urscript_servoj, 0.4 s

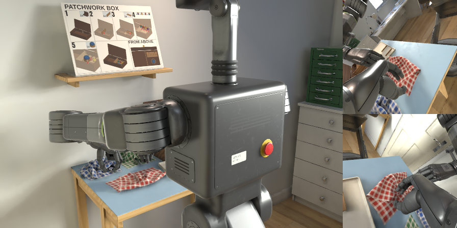R joints 76 19 -84 49 117 -82 -93, 527 -83 73, -2 2 -100, -47 88 3, 24, tips 15 27 124, 24 66 125, 7 67 125, -10 40 66, -21 39 59. L joints 82 18 -100 46 132 -78 -100, 532 97 73, -2 -3 -100, 48 88 -3, 24, tips 15 -28 125, 23 -66 125, 6 -67 126, -10 -40 66, -22 -39 60. Torso joints 319. Base. Camera -540 554 604, 79 -56 -26, -59 -81 -2
servoj([1.3253, 0.3232, -1.4667, 0.8542, 2.0486, -1.4226, -1.6312]) # right
rq_move(192) # right
set_thumb([0.015, 0.027, 0.124]) # right
set_index([0.024, 0.066, 0.125]) # right
set_middle([0.007, 0.067, 0.125]) # right
set_ring([-0.010, 0.040, 0.066]) # right
set_little([-0.021, 0.039, 0.059]) # right
servoj([1.4332, 0.3216, -1.7414, 0.8088, 2.3065, -1.3674, -1.7448]) # left
rq_move(192) # left
set_thumb([0.015, -0.028, 0.125]) # left
set_index([0.023, -0.066, 0.125]) # left
set_middle([0.006, -0.067, 0.126]) # left
set_ring([-0.010, -0.040, 0.066]) # left
set_little([-0.022, -0.039, 0.060]) # left
set_torso([0.319])
set_base([0.000, 0.000, 0.0000])

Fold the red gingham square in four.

servoj([1.3306, 0.2942, -1.4608, 0.7731, 2.0461, -1.4682, -1.7057]) # right
set_middle([0.006, 0.066, 0.125]) # right
servoj([1.4295, 0.2969, -1.7438, 0.7772, 2.2950, -1.3841, -1.7637]) # left
set_thumb([0.015, -0.027, 0.125]) # left
set_little([-0.021, -0.040, 0.059]) # left
set_base([0.000, 0.000, -0.0001])
